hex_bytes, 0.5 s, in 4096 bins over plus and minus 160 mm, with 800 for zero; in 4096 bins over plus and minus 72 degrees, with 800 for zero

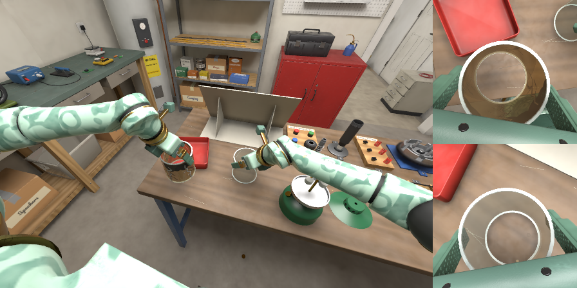R 116 499 421, -32 78 53, 86 0 51, 103. L -128 400 361, 21 93 31, 82 0 -57, 103. Base. Head 21 45. Camera 1451, 0 70 71, 100 0 0

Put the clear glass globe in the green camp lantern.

A098743BC7D57FC836281800800800800800800266800800800800800
